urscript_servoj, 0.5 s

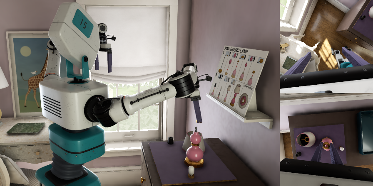R joints 124 48 -117 86 -81 90 -96, 538 -355 1104, 14 -17 -97, -78 -62 0, 28. L joints -27 142 50 73 132 -109 25, 438 314 1296, 0 0 -100, 0 -100 0, 128. Torso joints 402. Base. Camera -514 -1009 1544, 67 70 -25, 72 -70 0
servoj([2.1588, 0.8325, -2.0358, 1.4962, -1.4120, 1.5660, -1.6672]) # right
rq_move(199) # right
servoj([-0.4751, 2.4837, 0.8663, 1.2780, 2.3120, -1.8938, 0.4359]) # left
rq_move(0) # left
set_torso([0.402])
set_base([0.000, 0.000, 0.0000])

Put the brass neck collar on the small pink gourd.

servoj([2.1638, 0.8690, -2.0371, 1.5778, -1.4189, 1.5669, -1.6204]) # right
rq_move(255) # right
servoj([-0.4743, 2.4831, 0.8662, 1.2795, 2.3113, -1.8930, 0.4365]) # left
set_base([0.000, 0.000, 0.0003])
